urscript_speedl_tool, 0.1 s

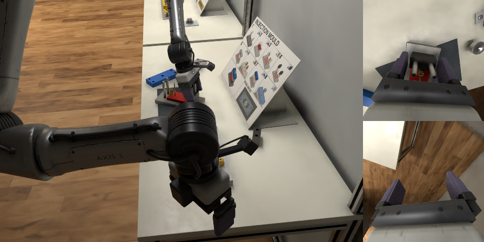R 18 463 348, 9 100 3, 63 -3 -77, 94. L 19 672 1053, 27 95 -12, -42 0 -91, 66. Base. Camera 738, -3 61 79, 100 4 0

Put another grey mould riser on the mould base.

speedl(in_tool([0.000, 0.000, 0.000, 0.00, 0.00, 0.00]), a=5) # right
rq_move(0) # right
speedl(in_tool([0.080, 0.007, -0.168, 0.01, 0.00, -0.04]), a=5) # left
rq_move(77) # left
set_base([0.000, 0.000, 0.00])
